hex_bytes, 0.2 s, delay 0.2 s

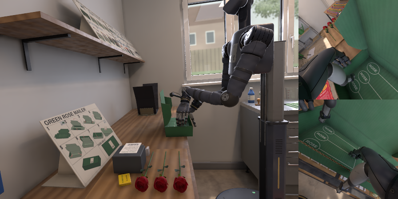R 248 376 1266, -3 100 -8, -99 -2 12, 96, tips 15 -12 123, 21 106 124, 4 109 126, -12 107 121, -28 105 102. L 173 309 1117, -11 99 3, 39 2 92, 30, tips 15 -24 124, 21 -68 126, 3 -70 126, -13 -70 122, -27 -72 109. Base. Camera 393, -1 13 99, 100 8 0

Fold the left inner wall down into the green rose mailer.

7828216FF7D17B981800E80080080080080080080C8137F48008008008008008008498417D47C57D79BBADF8008008008008008008068107EB800800800800800800800800800
